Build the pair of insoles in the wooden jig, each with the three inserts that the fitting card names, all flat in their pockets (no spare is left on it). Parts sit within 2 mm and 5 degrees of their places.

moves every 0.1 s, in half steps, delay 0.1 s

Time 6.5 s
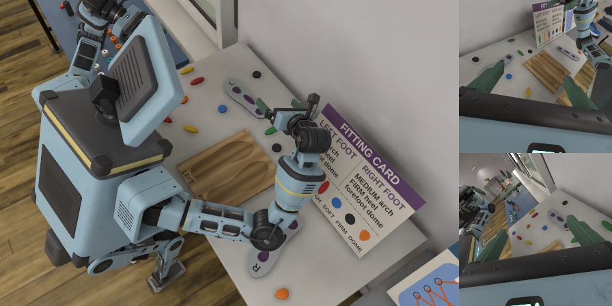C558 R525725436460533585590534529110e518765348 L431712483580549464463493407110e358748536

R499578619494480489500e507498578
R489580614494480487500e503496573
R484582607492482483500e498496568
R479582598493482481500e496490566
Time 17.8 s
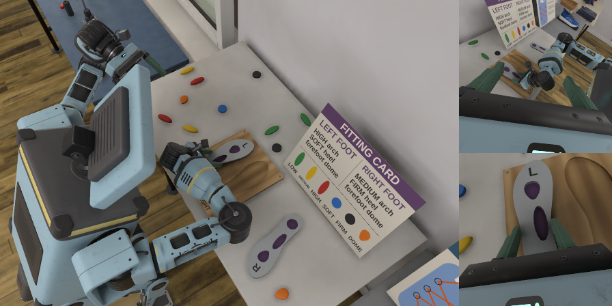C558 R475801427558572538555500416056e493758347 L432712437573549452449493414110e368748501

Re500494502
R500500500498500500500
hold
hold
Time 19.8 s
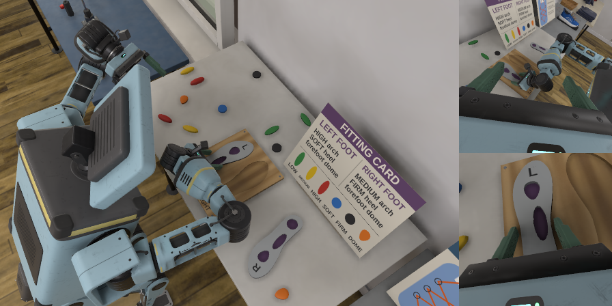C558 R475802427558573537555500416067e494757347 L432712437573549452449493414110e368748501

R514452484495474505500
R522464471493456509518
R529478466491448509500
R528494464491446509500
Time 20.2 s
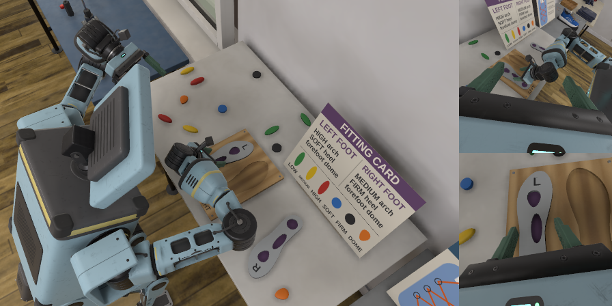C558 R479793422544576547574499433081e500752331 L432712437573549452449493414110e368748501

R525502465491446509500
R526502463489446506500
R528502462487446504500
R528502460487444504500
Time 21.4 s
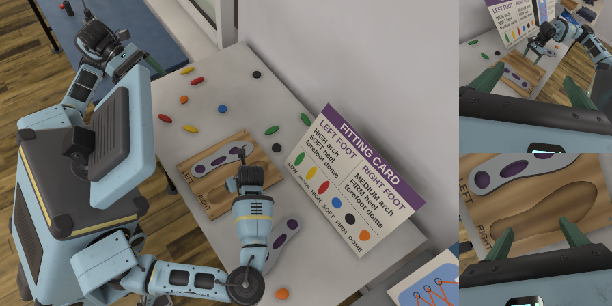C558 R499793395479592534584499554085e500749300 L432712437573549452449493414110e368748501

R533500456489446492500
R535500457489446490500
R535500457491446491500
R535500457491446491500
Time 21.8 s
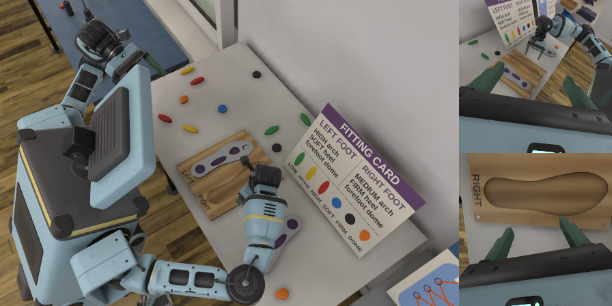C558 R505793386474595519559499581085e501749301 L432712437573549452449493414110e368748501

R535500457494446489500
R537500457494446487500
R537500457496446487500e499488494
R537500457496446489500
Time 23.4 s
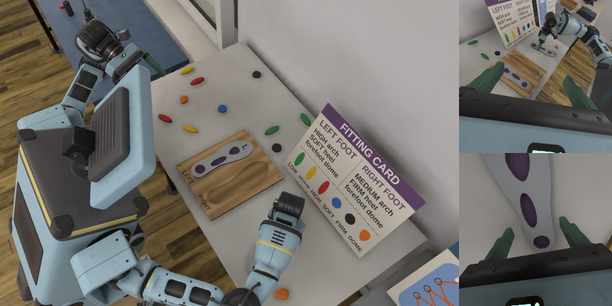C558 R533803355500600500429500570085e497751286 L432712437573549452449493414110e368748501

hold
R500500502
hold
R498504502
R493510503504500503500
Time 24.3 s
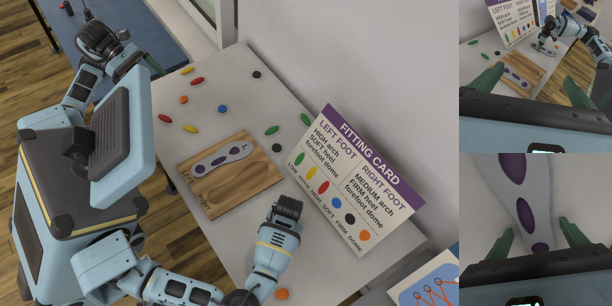C558 R531806355498600502429498570085e497751286 L432712437573549452449493414110e368748501

hold
hold
R500500500500500500462
hold
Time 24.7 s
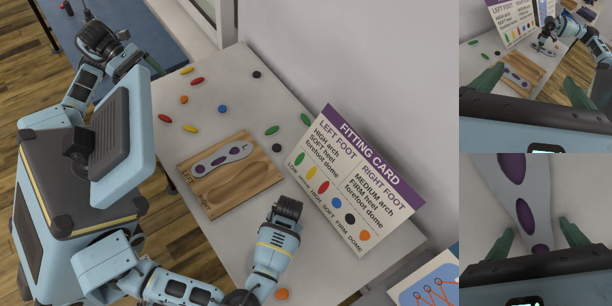C558 R531806355498600502429498570077e497751286 L432712437573549452449493414110e368748501

hold
hold
hold
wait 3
R498476502500502500500
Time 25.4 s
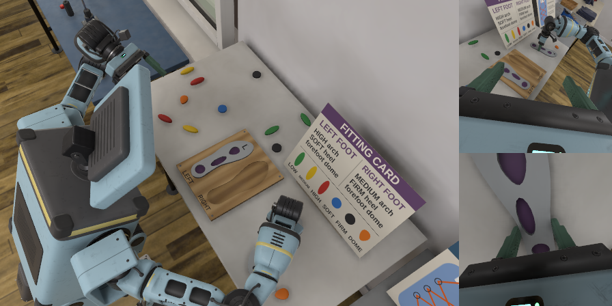C558 R531806355498600502429498570056e497751286 L432712437573549452449493414110e368748501

R495454503500508500500
R490444511500526500500
R481450519500544500500
R478468523500552500500
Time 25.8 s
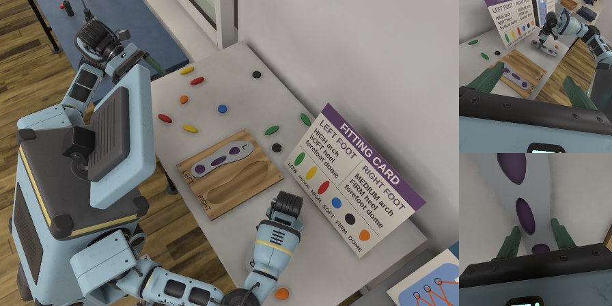C558 R529796358499600502444498583056e497748287 L432712437573549452449493414110e368748501

R476490523500554500500
R476498523500554500500
R476498523500554500500
R476498525500554500500e504490515
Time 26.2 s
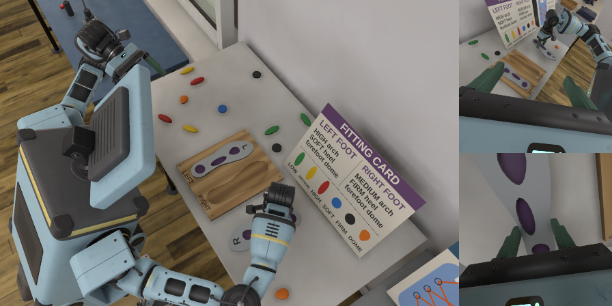C558 R524794362499600502477498597056e498747289 L433712437573549452449493414110e368748501

R476500525500554500500
R476500523500554500500
R476502523500554500500
R476498525500554500500
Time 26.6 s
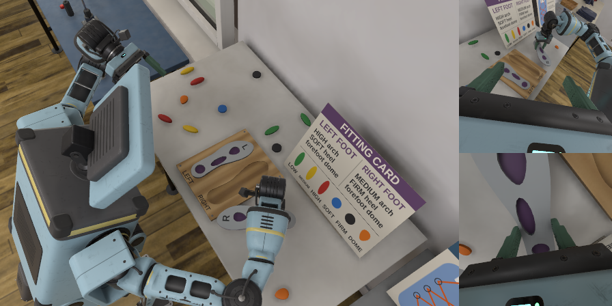C558 R519794367500600501519499598056e499746293 L432712437573549452449493414110e368748501

R476498523500556500500
R476498523500556500500
R476498523500554500500
R476500523500554500500e504492517
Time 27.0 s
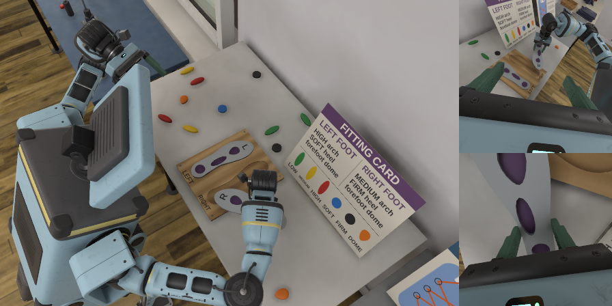C558 R514794372500600501558499582056e500746297 L432712437573549452449493414110e368748501

R476500523500554500500
R476498523500554500500
R476498525500554500500
R476500525500554500500
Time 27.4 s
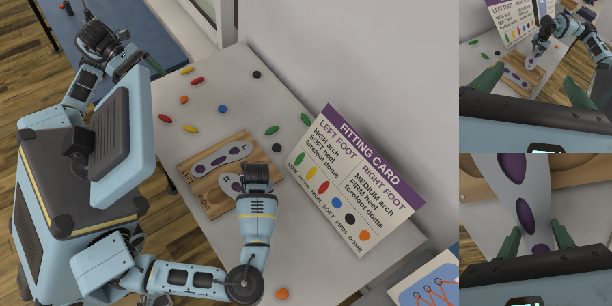C558 R508794377500600500586500551056e501745302 L432712437573549452449493414110e368748501

R476498523502554500500
R476498523502556500500
R476500523500556500500e502494525
R476500523500554500500e501490520
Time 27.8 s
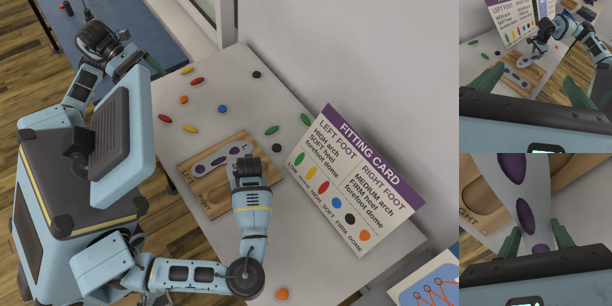C558 R503794382499600500599501511056e501745306 L433712437573549452449493414110e368748501

R476498525502554500500
R476500525502554502500
R476502523500554502500
R476498523500554500500
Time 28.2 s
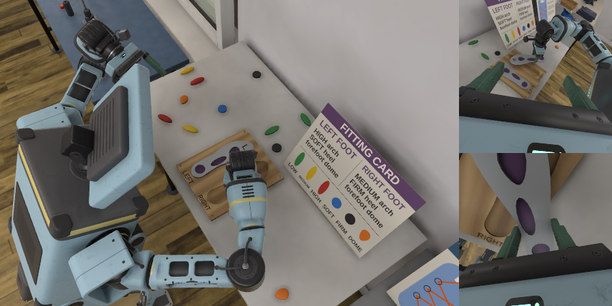C558 R497794387498600500595502470056e501744311 L432712437573549452449493414110e368748501

R476498525502556500500
R476498525502554500500e500494524
R478502523502552500500e499490520
R480514523502550500500
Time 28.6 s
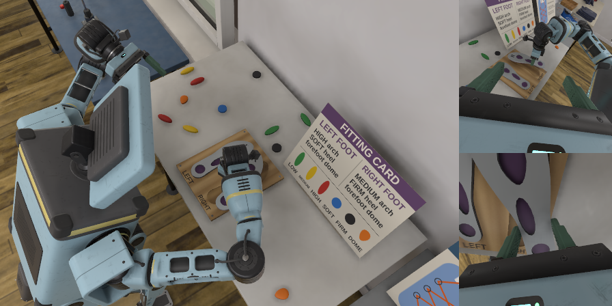C558 R492794393498600500574502433056e501743316 L433713437573549452449493414110e368748501

R486524524502546500500
R494540515500530500500
R502534510500514498500
R503522505
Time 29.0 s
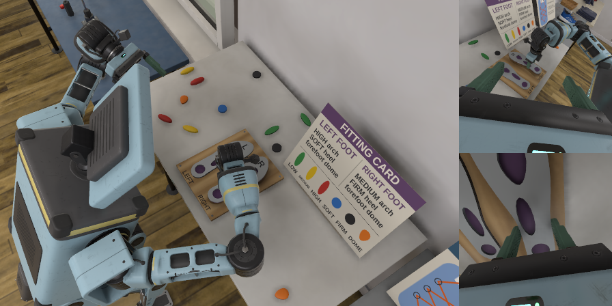C558 R490801397498600501552502415056e501746320 L433712437573549452449493414110e368748501

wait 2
R500500500500500500500
hold
R496502499
R492504499
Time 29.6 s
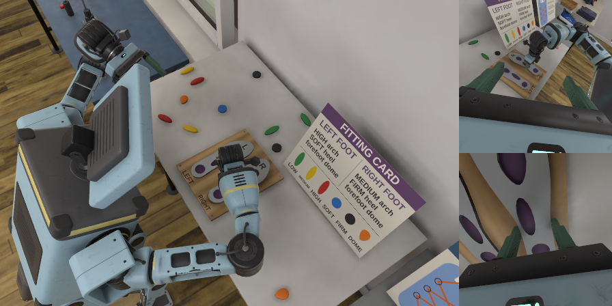C558 R490802397498600501552502414056e501747320 L433712437573549452449493414110e368747501

R494506499
R498504502498502500500
hold
R500498500500500500500
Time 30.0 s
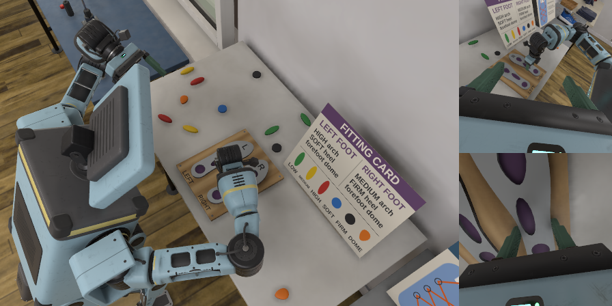C558 R489803397498600500551501414056e501747321 L433712437573549452449493414110e368747501

hold
R500500498
R500502500
R500506500
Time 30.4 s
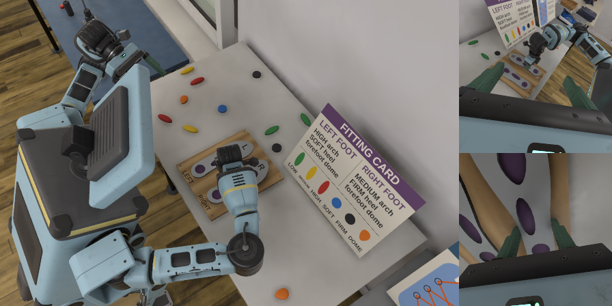C558 R489803397498600501551501414056e501747320 L433712437573549452449493414110e368747501

R500510500502498498500
R500508500
R500504500500500500500
hold
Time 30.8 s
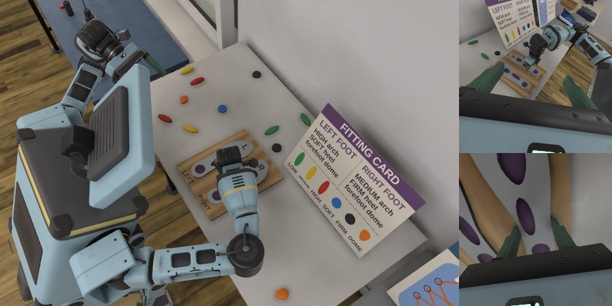C558 R489804397499600502552502415056e501748320 L433712437573549452449493414110e368747501

hold
R498500500500500500511
hold
hold
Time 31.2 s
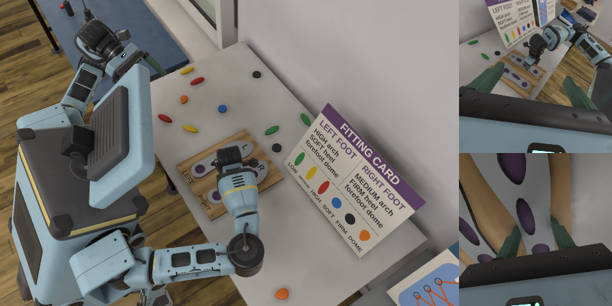C558 R489804397499600501552501414067e501748320 L433712437573549452449493414110e368747501

hold
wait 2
R503480494
R506460485502502498500
R518454460505506491500
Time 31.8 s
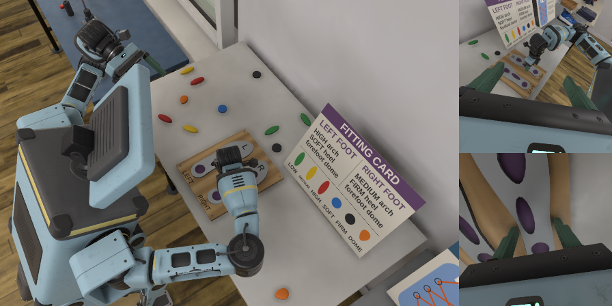C558 R489801396499600501552502414067e501746318 L433712437573549452449493414110e368747501

R530460432506508485494
R537476414509510483500
R539490411509510483500e486490391
R540496409509510481500e478496392
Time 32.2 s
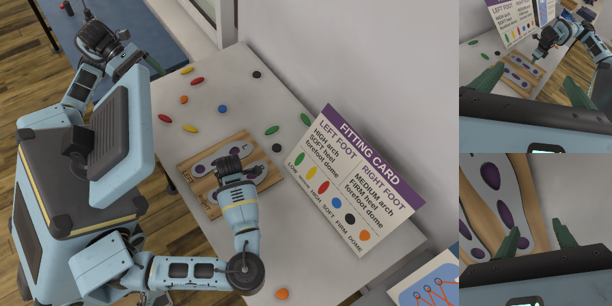C558 R496794381511599507546502411061e500743298 L432712437573549452449493414110e368748501

R540496409509510481500
R540498409507510481500
R540498409507510481500
R540498407507512481500
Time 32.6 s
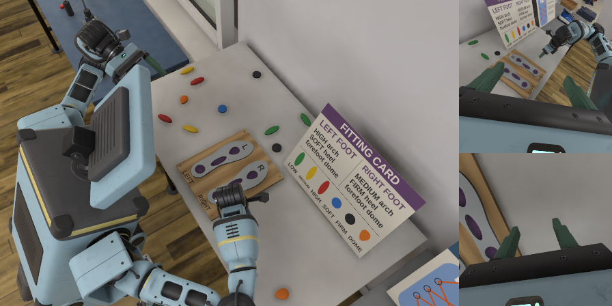C558 R506794361526596512539501408061e492745274 L432712437573549452449493414110e368748501

R540498407505512481500
R538498407505510481500
R540496407505510479500
R540496407505510479500
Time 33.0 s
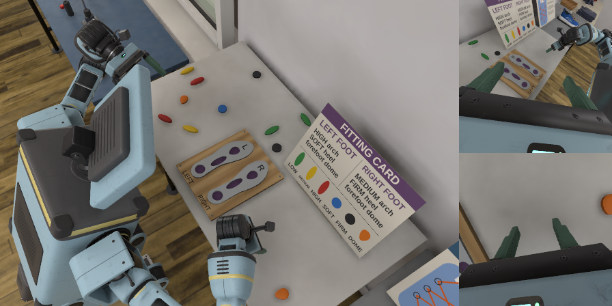C558 R515793340542590514531501405061e477748254 L433712437573549452449493414110e368748501

R540498407505510481500
R540500409505512481500
R537504412505510481500
R536518420503508482500e435510462 Le500502500
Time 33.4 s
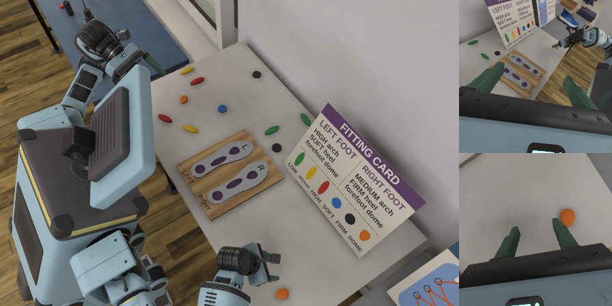C558 R524793320556582514523501403061e460749240 L432712437573549452449493414110e368748501

R534532436502508484500
R526536463501506490500
R513534484
R505520497
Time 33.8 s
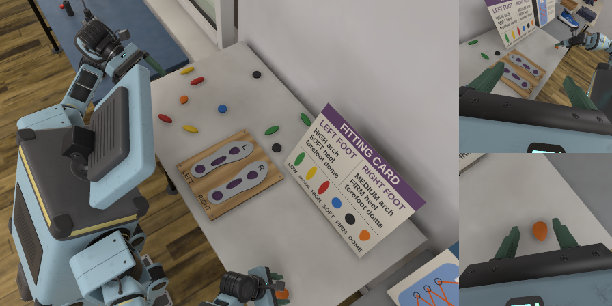C558 R531799308564576512518500402061e454750237 L432712437573549452449493414110e368748501

hold
hold
R500500500
hold
R502506500
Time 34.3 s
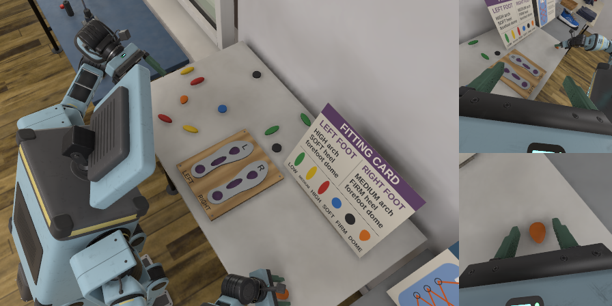C558 R531801308564576512518500402061e454750237 L432712437573549452449493414110e368748501

R504514501500502498500
R504516501
R502512500500500500500
R500508500
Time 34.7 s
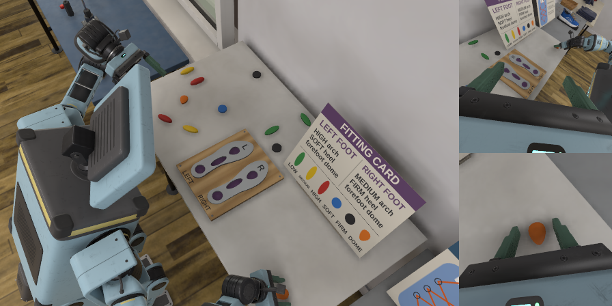C558 R532804308565575512517500402061e455750238 L433712437573549452449493414110e368748501

hold
R500502500
R500502500500500500462
hold
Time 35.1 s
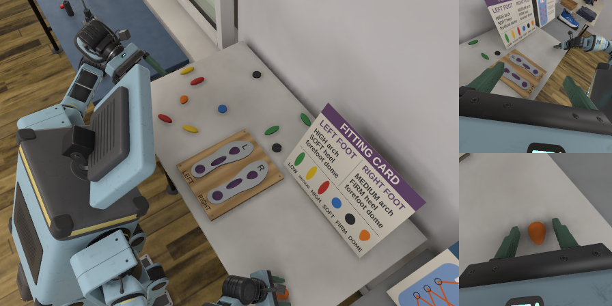C558 R532805308565575512518500402054e455750238 L432712437573549452449493414110e368748501

hold
hold
hold
hold
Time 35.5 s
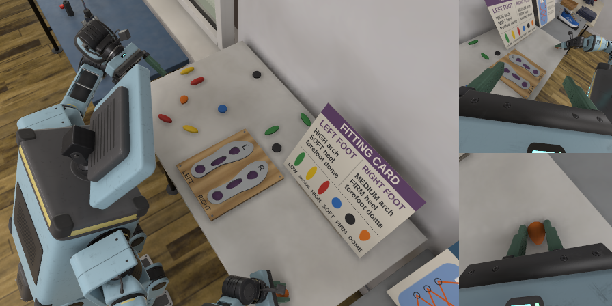C558 R532805308565575512518500402031e455750238 L432712437573549452449493414110e368748501

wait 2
R499476504
R498454514
R492446543500496500500
R487452575500492500500
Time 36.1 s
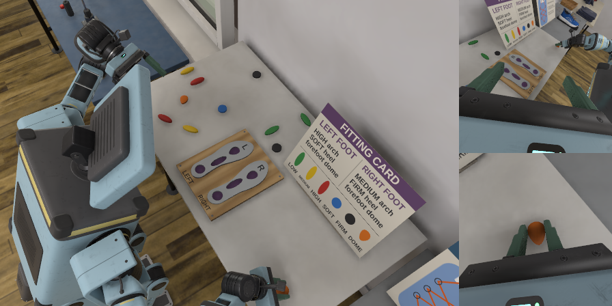C558 R530795315564575513520500402031e457750239 L432712437573549452449493414110e368748501

R484468595500490500500
R481486604500488500500
R480496606500488500500
R481498604500488500500
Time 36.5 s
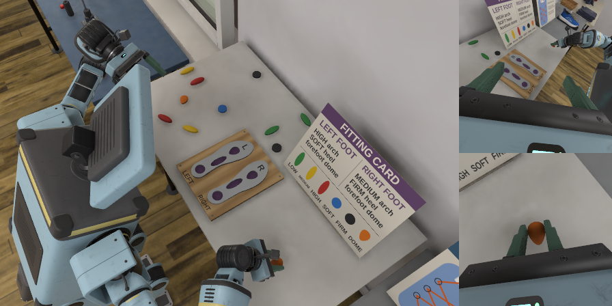C558 R526792335563576518527500404031e473749250 L433712437573549452449493414110e368748501

R481498604502488500500e574492576
R480498606502490500500e571488581
R479496604500490500500e566490589
R479498604500488500500e558494589
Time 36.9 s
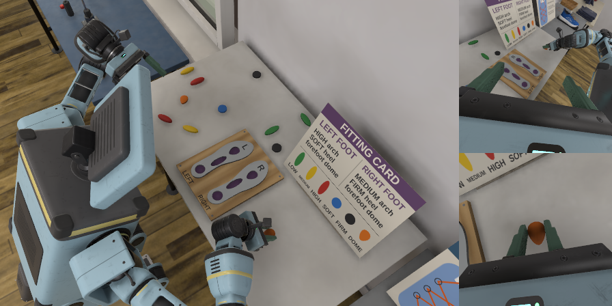C558 R521792358561576523535500406031e488748268 L432712437573549452449493414110e369748501

R479500604502488500500e549496590
R479500604502488500500e543496593
R481498604500488498500e536496596
R481498604500488498500e530496601
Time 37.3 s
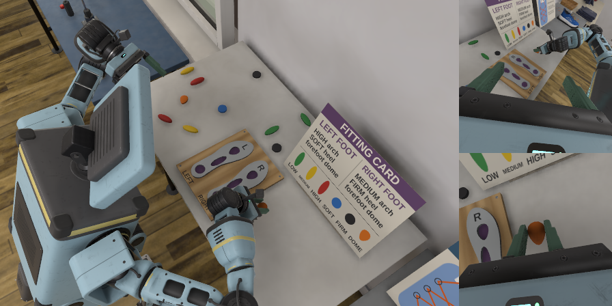C558 R516792381559575529543501410031e498747289 L433712437573549452449493414110e368748501

R479498604500488500500e522498598
R479502602500490500500e516502595
R484508597502490500500e510504586
R488522583502490500500e503512575
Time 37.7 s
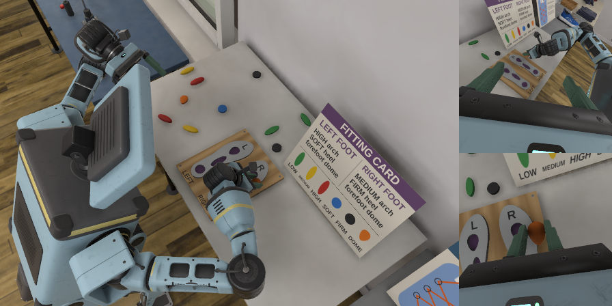C558 R511793403556576533550501414031e501747311 L432713437573549452449493414110e369748501

R498526556
R502532529500496500500
R502520510
hold
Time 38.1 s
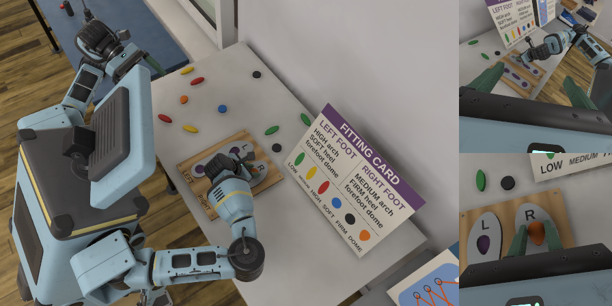C558 R511798412555576536553501415031e501750318 L433712437573549452449493414110e369748501

hold
R498506500
R496512499500502500500
hold
R498502500
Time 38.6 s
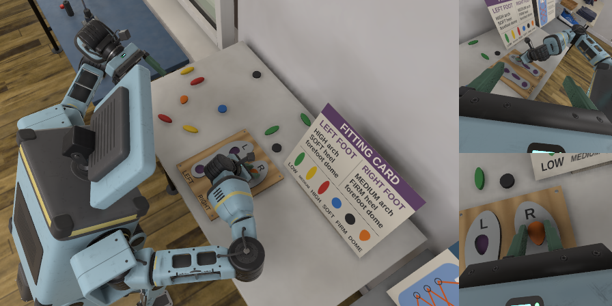C558 R511800412555576535553501415031e501751319 L433712437573549452449493414110e369748501

hold
hold
R502502500
R502504500
R500506500
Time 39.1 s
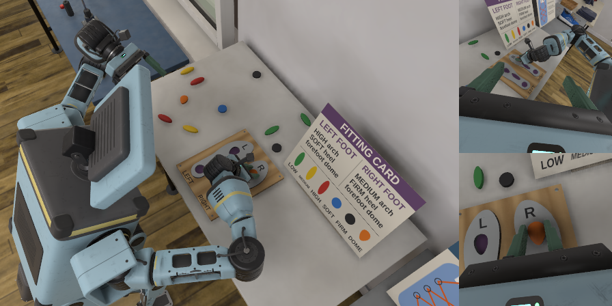C558 R511800412555576535552501415031e501751319 L432712437573549452449493414110e369748501

R500508500
hold
hold
hold
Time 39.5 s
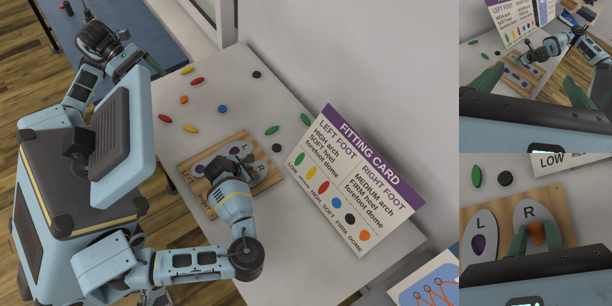C558 R511801412555576535552501415031e501752319 L433712437573549452449493414110e369748501

R498500500500498500510
R500500500500498500508
R500500498500500500500
hold
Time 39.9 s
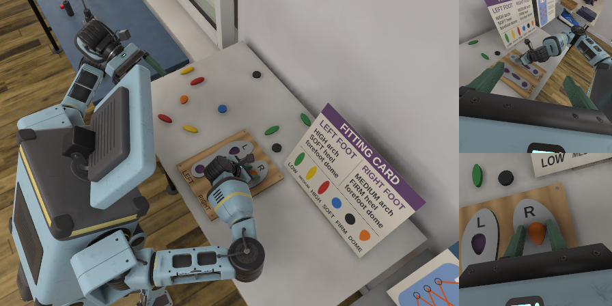C558 R511801412555576536553501415039e501752318 L432712437573549452449493414110e369748501

R500500500
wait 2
R501482496 L504520517502490502460
R500462486 L507542537503476505460
R504450462500496498500 L510564556505464507460
